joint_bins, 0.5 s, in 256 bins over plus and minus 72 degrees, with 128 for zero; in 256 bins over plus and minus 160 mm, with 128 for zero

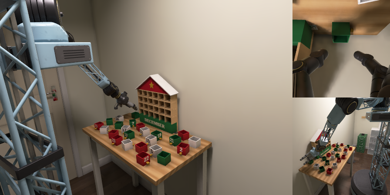R joints -55 91 -37 85 25 -13 -38, 824 271 107, 69 -13 -71, 24 97 5, 62, tips 0 -44 176, 30 124 157, 0 41 178, -30 124 157. Torso joints 855. Camera -294 -697 562, 78 57 -25, 57 -82 -7

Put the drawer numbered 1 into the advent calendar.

130 138 126 116 131 130 129 104 128 128 128 128 128 128 128 128 128 128 128 128 128
